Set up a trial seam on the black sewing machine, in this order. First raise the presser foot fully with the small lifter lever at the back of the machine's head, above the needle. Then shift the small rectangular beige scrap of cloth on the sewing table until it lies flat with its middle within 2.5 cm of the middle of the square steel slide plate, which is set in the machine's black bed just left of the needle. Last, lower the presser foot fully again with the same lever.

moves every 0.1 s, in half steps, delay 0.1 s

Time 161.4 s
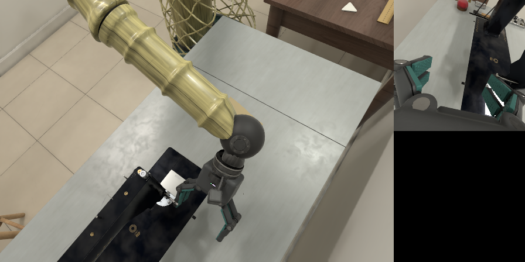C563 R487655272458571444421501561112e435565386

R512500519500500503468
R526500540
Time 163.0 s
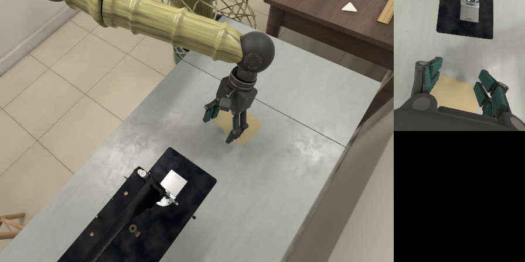C563 R503662336467590472435500576080e414578394

R502526504
R500508503501500499500
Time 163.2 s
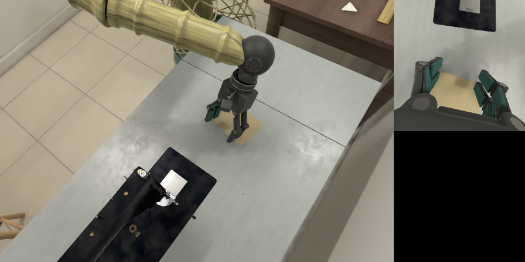C563 R503665336467590472435500576080e415577393

R502498504
hold
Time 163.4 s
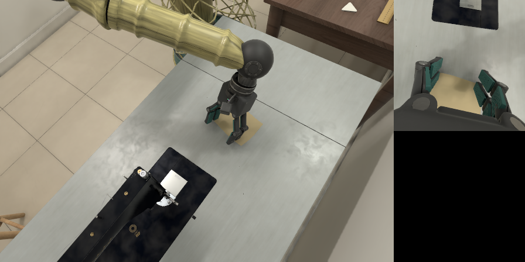C563 R503666336468591473435500576080e415577393

hold
hold
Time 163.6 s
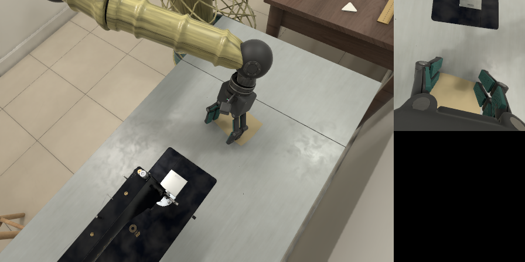C563 R503666336468591473435500576080e415577393

R503496503
R503496503
